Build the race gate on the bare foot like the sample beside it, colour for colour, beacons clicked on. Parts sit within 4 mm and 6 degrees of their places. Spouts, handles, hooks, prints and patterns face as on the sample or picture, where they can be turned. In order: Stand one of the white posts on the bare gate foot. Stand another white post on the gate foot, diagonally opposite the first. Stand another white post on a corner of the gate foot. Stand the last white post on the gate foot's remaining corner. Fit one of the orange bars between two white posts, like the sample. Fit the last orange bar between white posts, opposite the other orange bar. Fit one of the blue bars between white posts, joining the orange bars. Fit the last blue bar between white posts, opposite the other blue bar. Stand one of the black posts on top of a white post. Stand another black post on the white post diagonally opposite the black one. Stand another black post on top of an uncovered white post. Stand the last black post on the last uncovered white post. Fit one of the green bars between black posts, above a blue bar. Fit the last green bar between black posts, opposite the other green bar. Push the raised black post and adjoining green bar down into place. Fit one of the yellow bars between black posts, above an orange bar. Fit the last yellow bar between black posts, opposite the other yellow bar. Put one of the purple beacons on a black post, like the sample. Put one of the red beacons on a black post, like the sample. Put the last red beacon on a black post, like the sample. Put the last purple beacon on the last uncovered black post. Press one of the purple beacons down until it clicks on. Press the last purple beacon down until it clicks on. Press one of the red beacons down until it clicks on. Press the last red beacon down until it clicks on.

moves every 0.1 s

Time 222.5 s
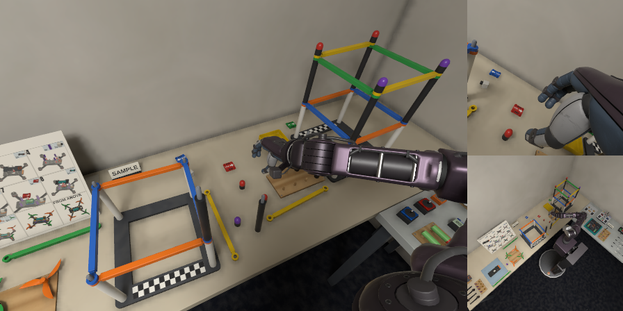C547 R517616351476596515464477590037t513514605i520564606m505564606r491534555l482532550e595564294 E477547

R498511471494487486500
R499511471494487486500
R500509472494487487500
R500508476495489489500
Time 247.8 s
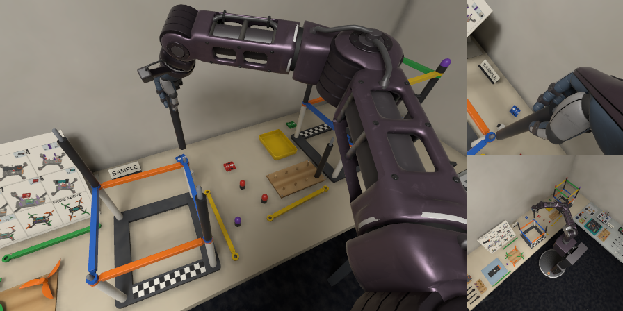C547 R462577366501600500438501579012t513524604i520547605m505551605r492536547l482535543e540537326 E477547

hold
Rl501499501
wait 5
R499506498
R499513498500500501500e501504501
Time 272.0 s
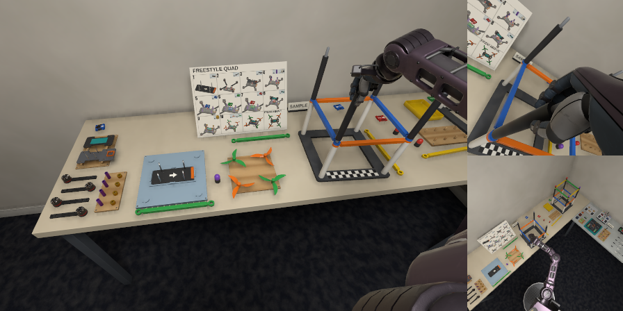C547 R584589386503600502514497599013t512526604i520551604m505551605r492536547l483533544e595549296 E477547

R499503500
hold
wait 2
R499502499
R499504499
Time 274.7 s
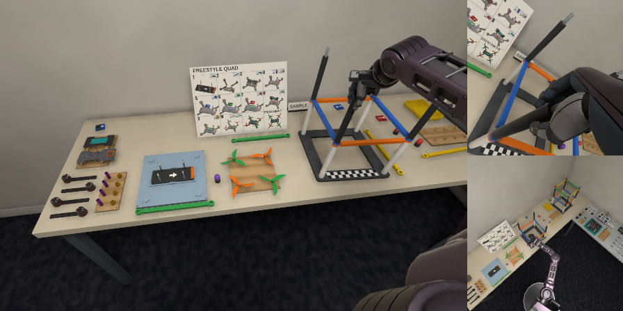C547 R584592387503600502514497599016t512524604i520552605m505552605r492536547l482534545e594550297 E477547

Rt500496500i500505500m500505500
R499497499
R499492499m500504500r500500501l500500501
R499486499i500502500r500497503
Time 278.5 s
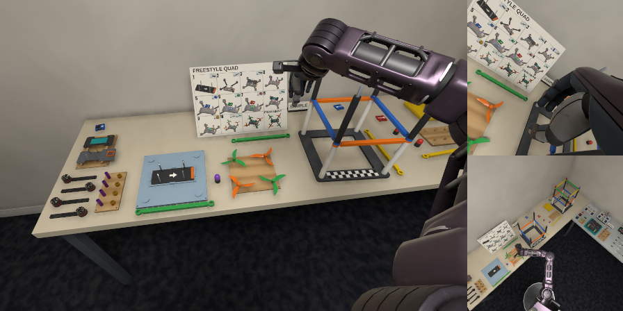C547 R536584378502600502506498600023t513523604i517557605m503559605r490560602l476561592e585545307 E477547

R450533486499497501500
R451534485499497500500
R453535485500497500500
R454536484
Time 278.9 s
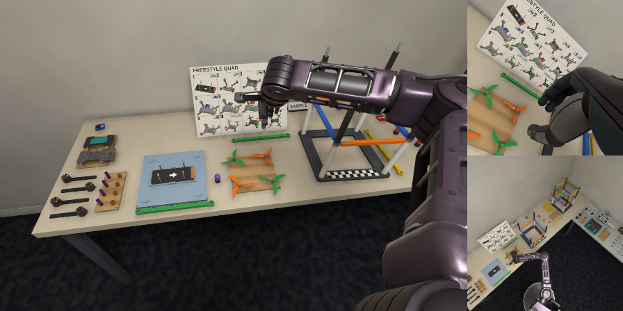C547 R517598373502600502502498600027t513520604i517559605m503559605r490560602l476561592e576548314 E477547

R455538484500498501500e472511517
R455538484500497501500
R455538484500497500500
R456539484500497500500
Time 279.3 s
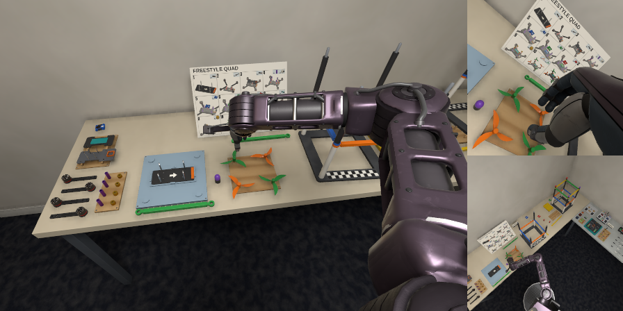C547 R499614367501600501499499600027t513520604i517559605m503559605r490560602l476561592e564554321 E477547

R456539484
R457538484500497501500e461520510
R457538484
R456539484500497500500
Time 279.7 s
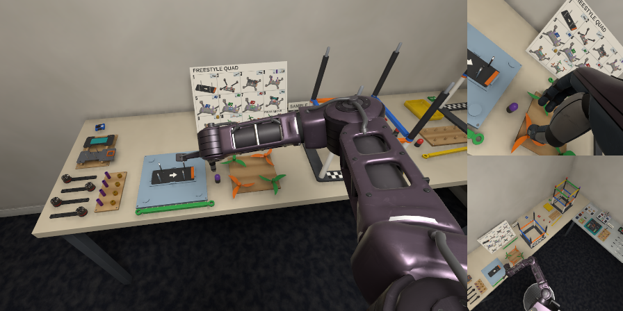C547 R484627362501600501496499600027t513520604i517559605m503559605r490560602l476561592e549562325 E477547

R457540484500497500500
R457540484500497501500
R457540484500497501500
R457540484e455526490
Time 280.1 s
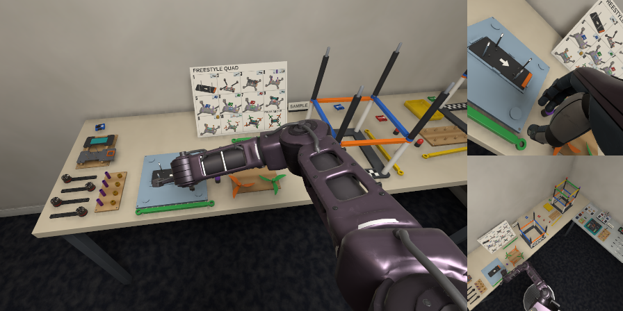C547 R467643357500600500492500600027t513520604i517559605m503559605r490560602l476561592e532574324 E477547

R458540485500498500500
R459539486500498500500
R465533487500497500500
R473526490
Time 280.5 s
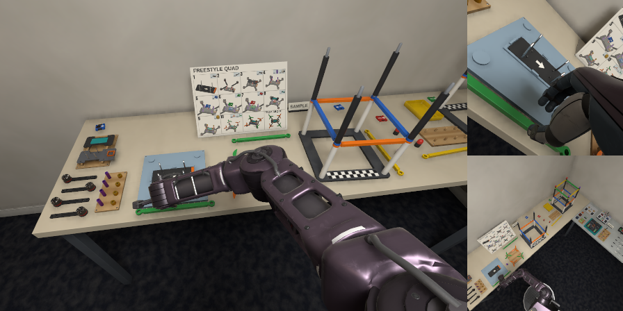C547 R451660351501600500488500599027t513520604i517559605m503559605r490560602l476561592e515584318 E477547

R483516493
hold
hold
hold
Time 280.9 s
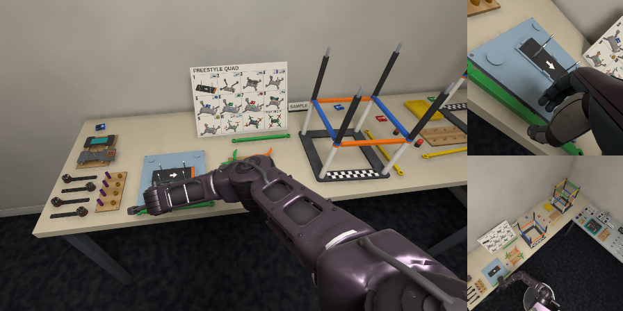C547 R447663350500600500488500599027t513520604i517559605m503559605r490560602l476561592e509587315 E477547

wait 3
R500500500
hold
hold
R500499499
hold
R500500500
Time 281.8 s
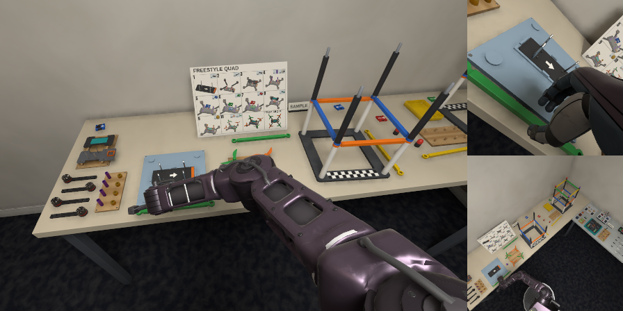C547 R448663350500600500488500599027t513520604i517559605m503559605r490560602l476561592e510587315 E477547

R499502503500499501500
R497506506
R497510506
R498514503
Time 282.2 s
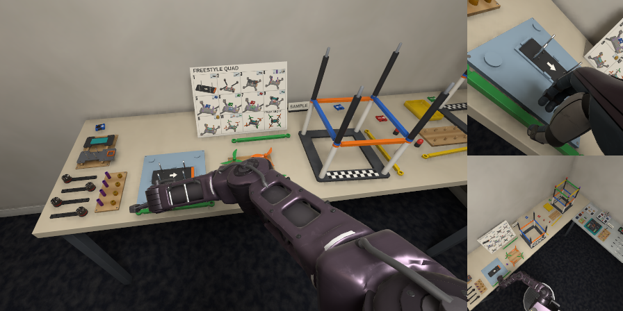C547 R447665352500600500487500599027t513520604i517559605m503559605r490560602l476561592e508588313 E477547

R500515500
R500514499
R500513499
R500511499
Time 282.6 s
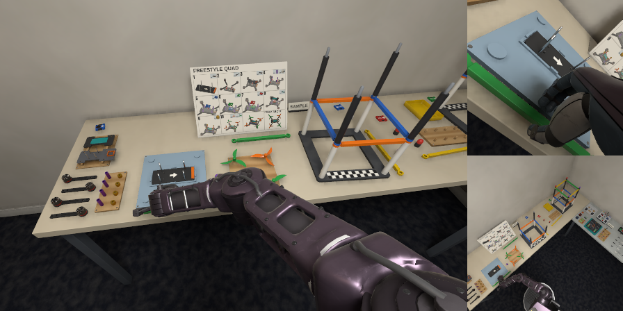C547 R447671353500600500487500599027t513520604i517559605m503559605r490560602l476561592e505592310 E477547

hold
R500502498
R500500497
R500500495
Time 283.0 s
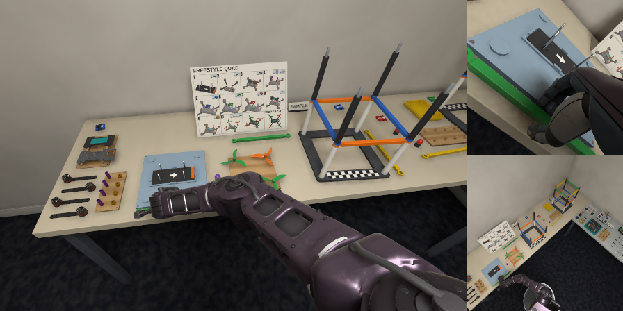C547 R447673352499600500487500599027t513520604i517559605m503559605r490560602l476561592e505593309 E477547

R500499494e501497503
R500499494
R501499495
R501500495
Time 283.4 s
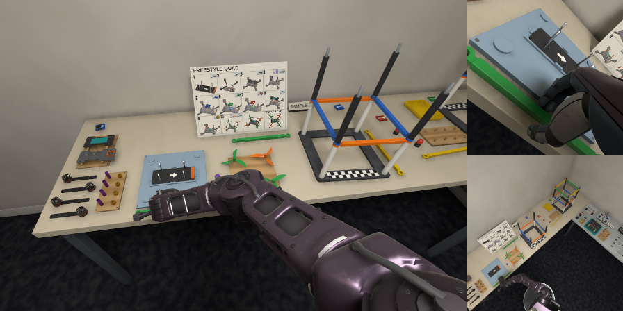C547 R447673351499600500487500599027t513520604i517559605m503559605r490560602l476561592e505592310 E477547

R501500496
R500500497
R499501498
R499504499
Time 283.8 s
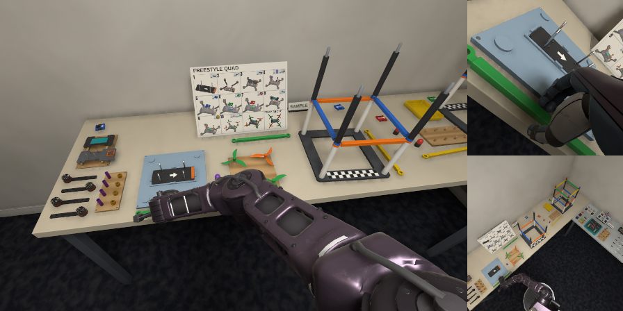C547 R447673350499600500487500599027t513520604i517559605m503559605r490560602l476561592e506592310 E477547

R499505499
R500505499
hold
R500501499
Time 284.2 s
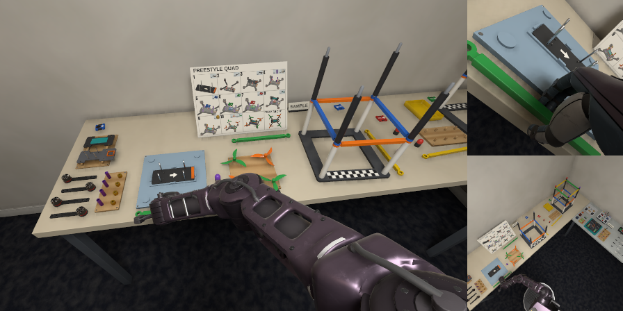C547 R447675350500600500487500599027t513520604i517559605m503559605r490560602l476561592e505594309 E477547

hold
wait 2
Rt500504500i500496500m500495500r500495500l501495500
hold
Rt500504500i500496500m500495500r500495500l500495500
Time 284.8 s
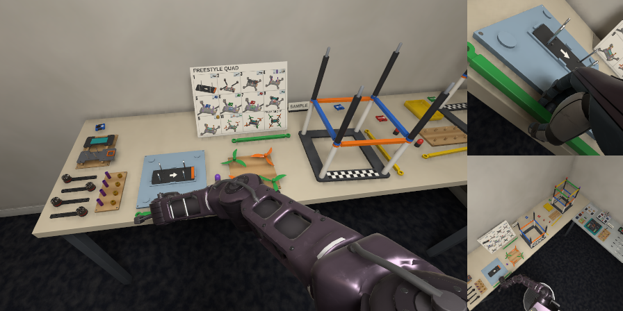C547 R447675350499600500487500599020t513523604i517556605m503555605r490556602l477557592e505594309 E477547

Rt500504500i500496500m500494500r500495500l500495500
Ri500496500m500495500r500495500l500495500
Rt500503500i500496500m500494500r500495500l500494500
Rt500504500i500495500m500494500r500495500l500494500
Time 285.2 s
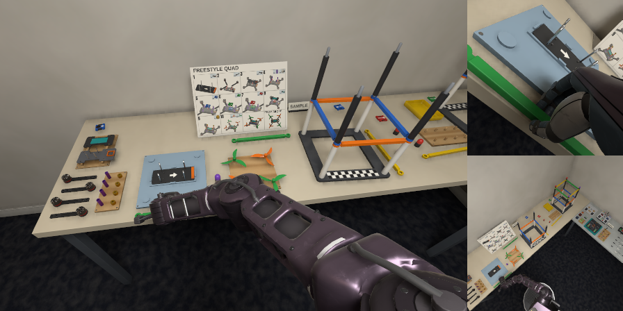C547 R447675350499600500487500599013t513525604i517552605m503550606r490551602l477551592e505594309 E477547

Rt499500500i500495500m500499499r500495500l500494500
Rt500499500i500495500m500500499r500495500l500494500
Rt500502500i500499500m500498499r500494500
Rt500509498i500498499m500496499r500499500
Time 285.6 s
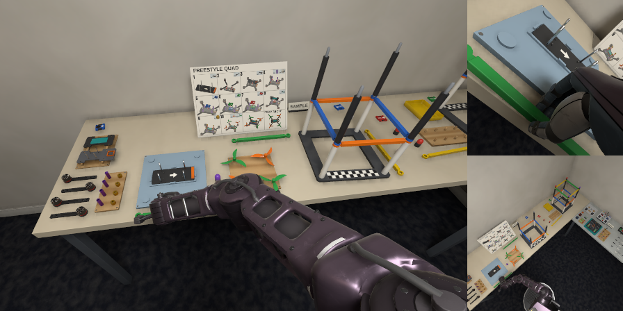C547 R447675350499600500487500599012t513524605i517548606m503548605r490546603l476544592e505594309 E477547

Rt501516496i500496498m500495499r500499499
Rt501518494i500494497m501495498r500498499
Rt501516495
R500496499i500492498m501494498
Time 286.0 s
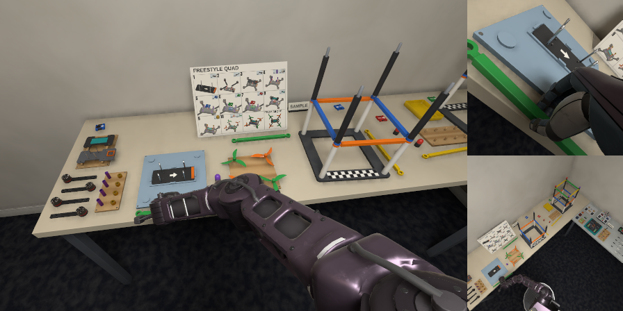C547 R447675350500600500487500599009t514527604i518549605m503548605r489547603l476544592e505594309 E477547

R500488499
R501479500501498500500t500515495
R504472499500495500500
R507465498500491500500e525476523
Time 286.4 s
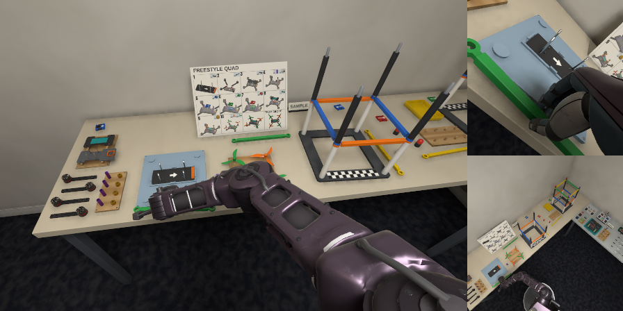C547 R448667350499600500483500599009t514527605i518549606m504547606r489546603l476544592e509590313 E477547

R510458498500487500500e530468526
R513451498500484500500
R515447497500482499500
R515443497500481499500
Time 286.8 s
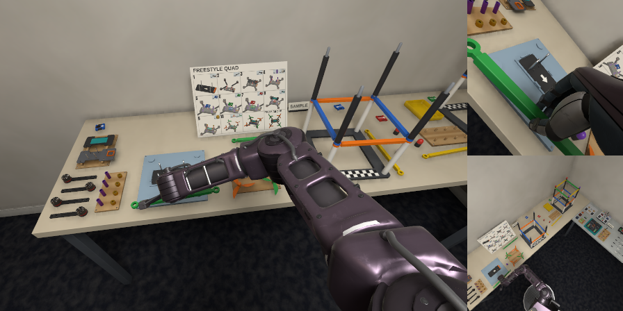C547 R453648349500600501462499592009t514527605i518549606m504547606r489546603l477544592e523577323 E477547

R515443497499481499500t499515495r501497499e537459514
R515443497499480500500e534455511
R515443497500480500500
R515444497500480500500
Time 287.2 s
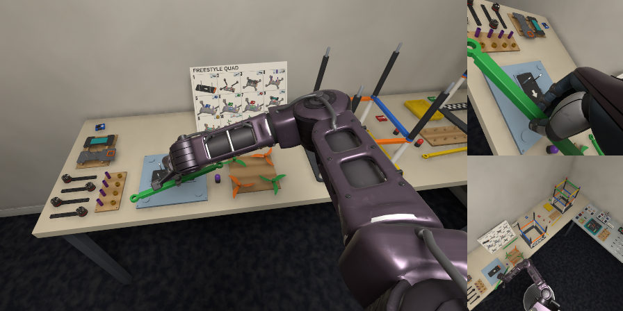C547 R459626348500600501439499579009t514527605i518549606m504547606r490545603l477544592e536560327 E477547

R515443497500480500500
R515444497499481499500
R515444498499481499500e525461494
R514443498500480500500e524464492
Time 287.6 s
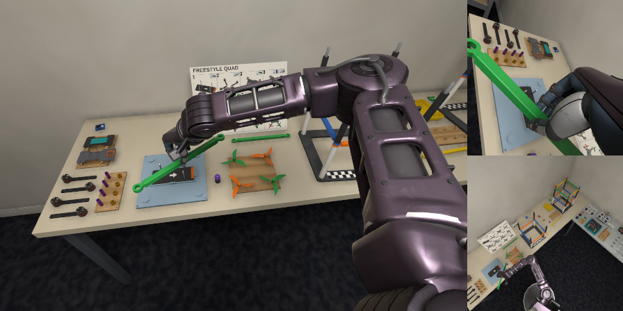C547 R466604348500600500421500561009t514527605i518549606m504547606r490545603l477544592e548545326 E477547

R514443498500480500500e524468490
R514442497500480500500
R515443497500480500500
R514445497500481500500
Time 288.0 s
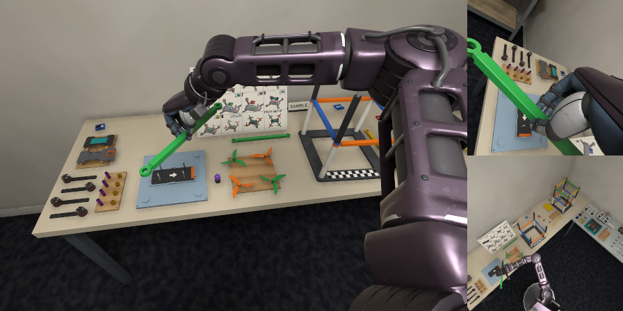C547 R471584347500600501408499540009t514527605i518549606m504547606r490545603l477544592e557535322 E477547

R514447498499482499500
R511453498499484499500t498515495i499492496m500494497
R508464498500487500500
R505478498500492500500
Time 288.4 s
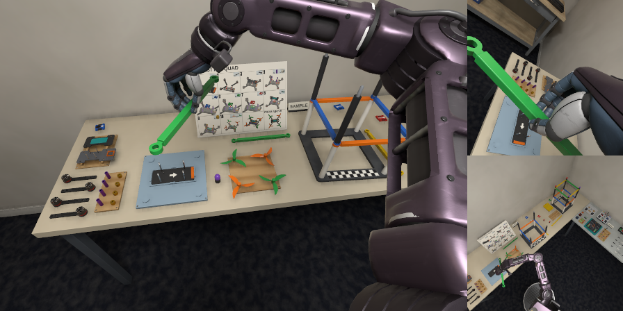C547 R476565346500600500402500518009t514526605i518549605m503547605r490545603l477544592e560531320 E477547

R502490498
R500497499
hold
hold
hold
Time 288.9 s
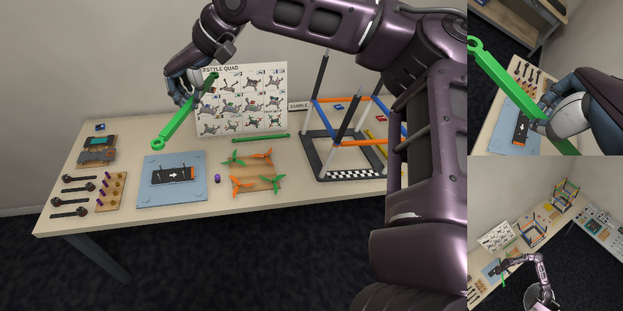C547 R476564346500600500401500516009t514526605i518549605m503547605r490545603l477544592e560531320 E477547

hold
R499500498
hold
R499500498
Rt497515495i499493498
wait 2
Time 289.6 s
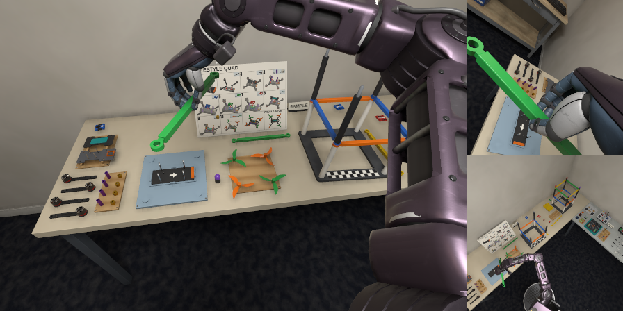C547 R476564346500600500401500517009t514527605i517549605m503547605r490545603l477544592e560531320 E477547

B500499500
B500495501
B500490502
B500484504
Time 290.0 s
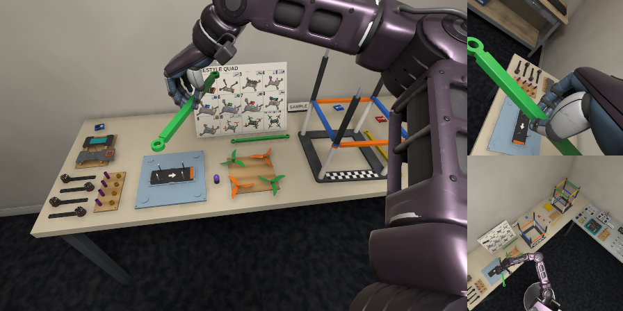C547 R477564346500600500401500517009t513527605i517549605m503547605r490545603l477544592e560531320 E477547

B500478505
B501472506
B501468507
B501463508
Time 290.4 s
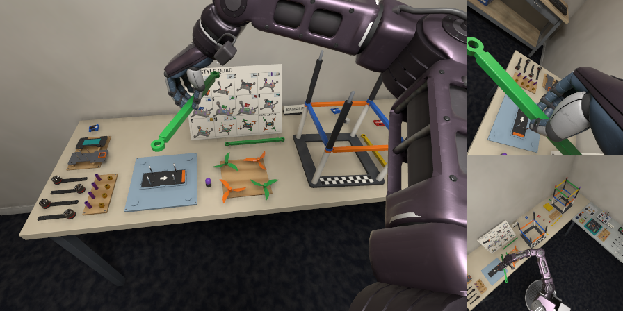C547 R477564346500600500401500517009t513527605i517549605m503547605r490545603l477544592e559531319 E477547

B501459509
B501455510
B501451511
B501448512
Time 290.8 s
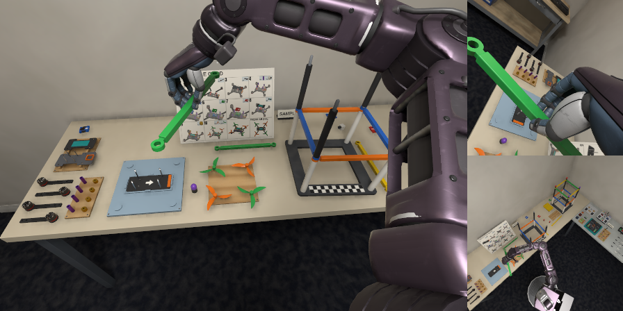C547 R477564346500600500401500517009t513527605i517549605m503547605r490545603l477544592e558531318 E477547

B501444513
B501441513
B501438513
B502436514
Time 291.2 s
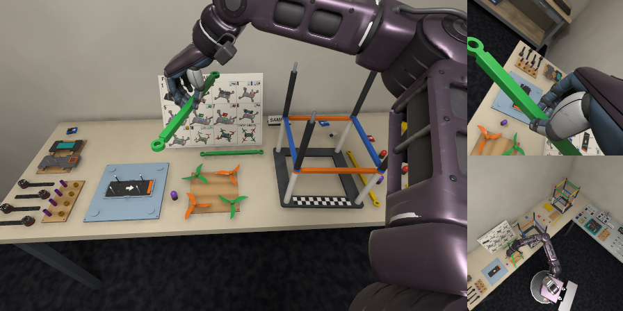C547 R477564346500600500401500517009t513527605i517549605m503547605r490545603l477544592e558531318 E477547

B502436514
Rt496514495r500497498 B502436514
B501434515
B501434515
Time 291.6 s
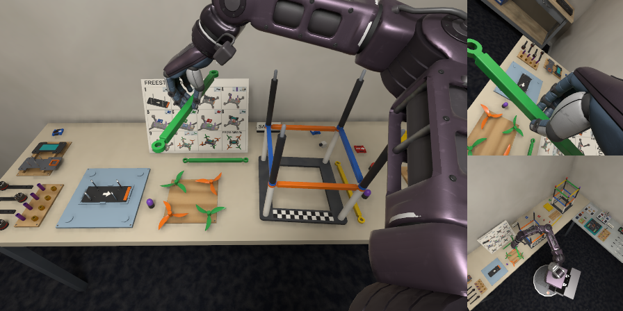C547 R476564346500600500401500517009t513526605i517549605m503547605r490545602l477544592e557531318 E477547

B501435515
B502436514
B502438514
B502439513
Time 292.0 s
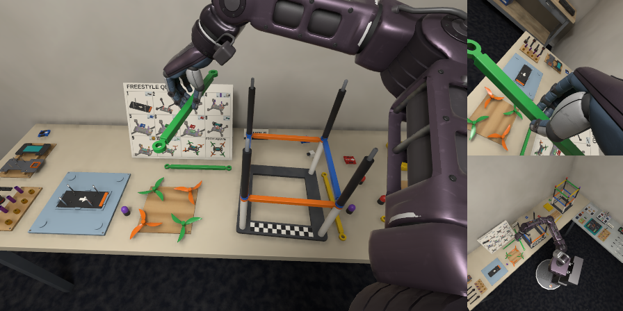C547 R476564346500600500401500517009t513526605i517549605m503547605r490545602l477544592e557531318 E477547

B501442513
B501445512
B501448512
B501452511
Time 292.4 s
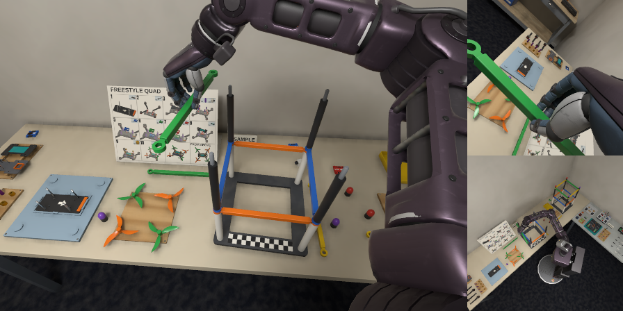C547 R476564346500600500401500517009t513526605i517549605m503547605r490545602l477544592e557531318 E477547

B501456510
B501460509
B501465508
B500469506
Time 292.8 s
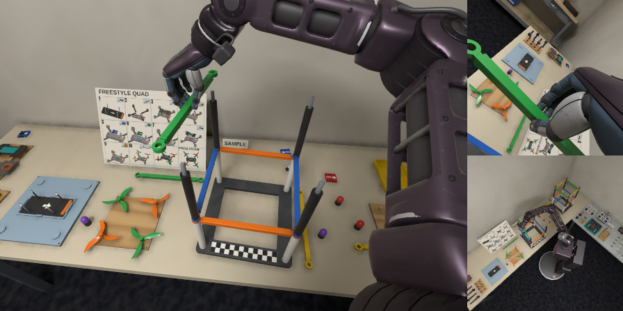C547 R476564346500600500401500517009t513526605i517549605m503547605r490545602l477544592e559531319 E477547

B500474505
B500480504
B500486504
B500491502
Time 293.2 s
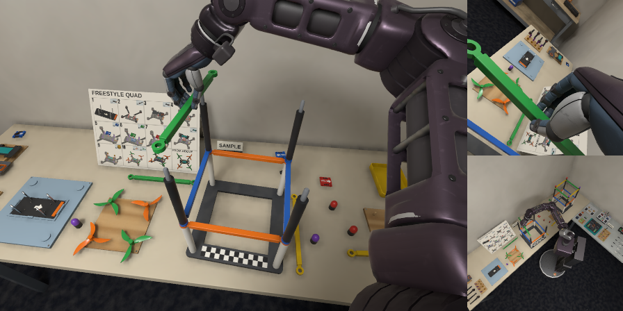C547 R476564346500600500401500517009t513526605i517549605m503547605r490545602l477544592e559531319 E477547

Rt498515495i501494498m500494497r500498499
hold
hold
hold
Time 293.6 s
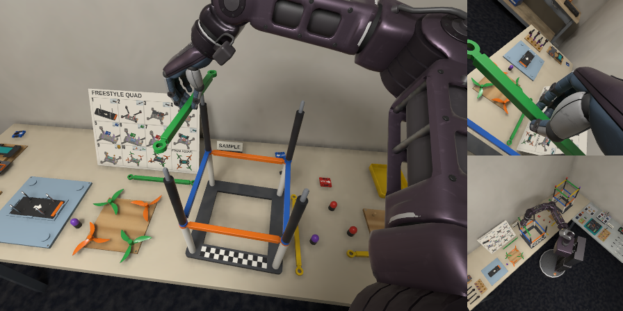C547 R476564346500600500401500517009t513526605i518549605m503547605r489545602l477544592e560531320 E477547

hold
R498504498
R495509497500499500500
R492511497
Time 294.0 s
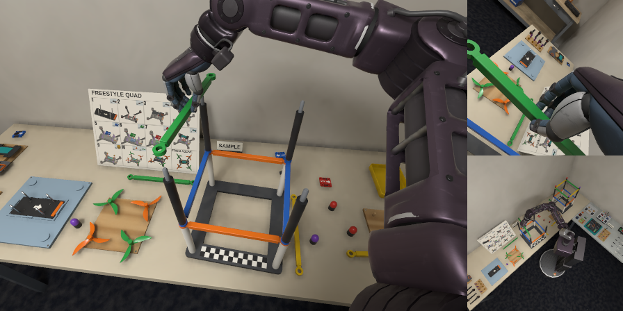C547 R475566346500600500401500516009t513526605i518549605m503547605r489545602l477544592e559532320 E477547

R493510497
R496506497
hold
hold
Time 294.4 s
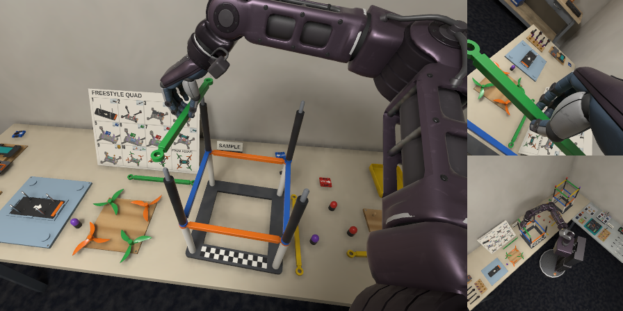C547 R474568346500600500401500516009t513526605i518549605m503547605r489545602l477544592e559533321 E477547

R499499499
hold
Ri499495498l500503500
hold
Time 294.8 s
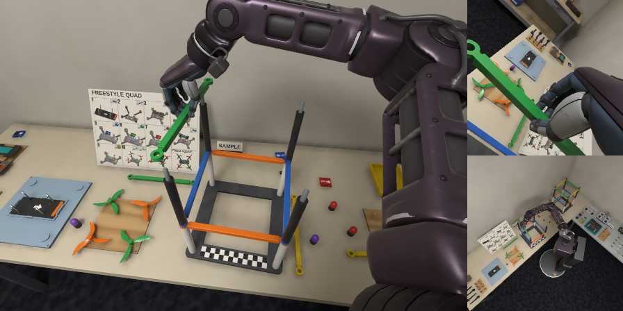C547 R474568346500600500401500516009t513526605i518549605m503547605r489545602l477544592e558533321 E477547

hold
Ri500494498r501498499
Rl501501500
hold
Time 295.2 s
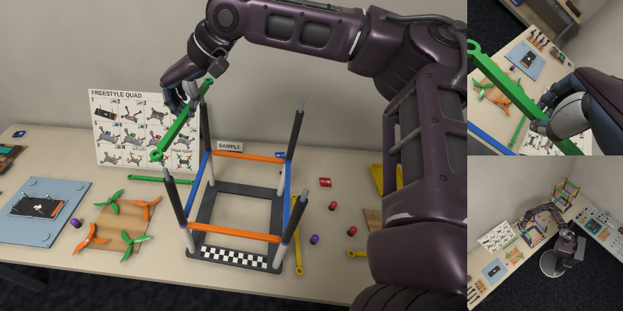C547 R474568346500600500401500516009t513526605i518549605m503547605r490546602l477547592e558533321 E477547

hold
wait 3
R497506498500495500500
R495513498500491500500
R495517499500491500500
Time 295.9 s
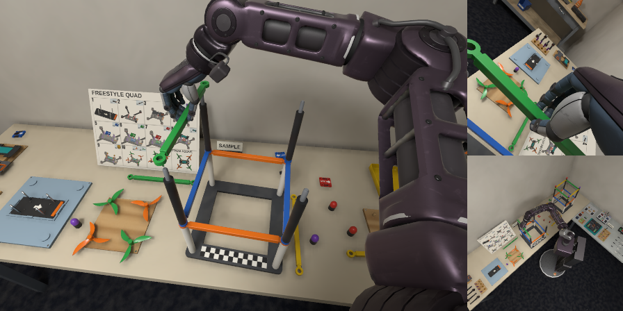C547 R473572346500600500400500508009t513526605i518549605m503547605r490546602l477548592e557534322 E477547

R496516499500494500500
R497510498500497500500
hold
hold
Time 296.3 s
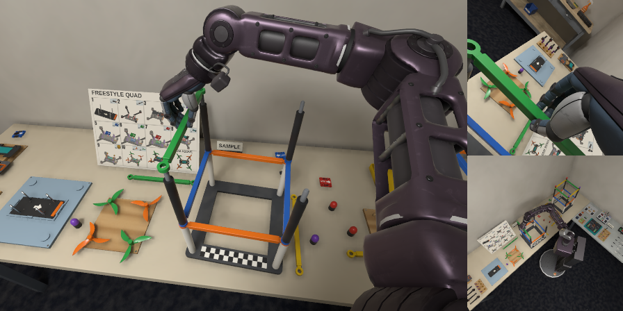C547 R472575345500600499400500504009t513526605i518549605m503547605r490546602l477548592e556537322 E477547

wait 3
R500500499
hold
R499501499499500500500
R499501499
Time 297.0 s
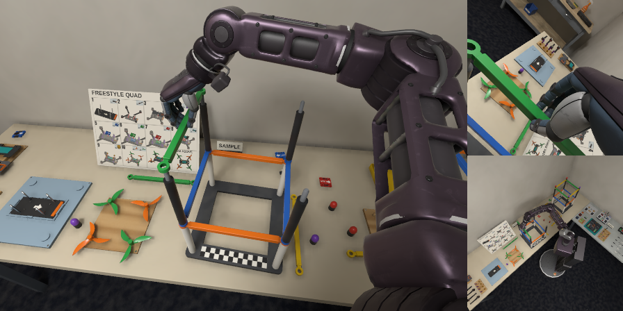C547 R472576346500600499400500504009t513526605i518549605m503547605r490546602l477548592e556537322 E477547

R499501499500500500500
hold
R500501498
R500501498
R499502498
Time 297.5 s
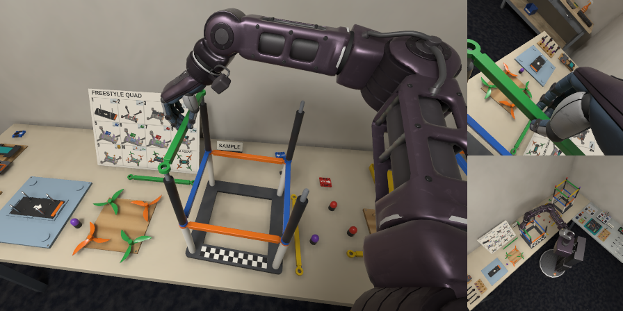C547 R472576346500600499400500504009t513526605i518549605m503547605r490546602l477548592e557538322 E477547

R499502499
R499504499
R499505499
R499505498
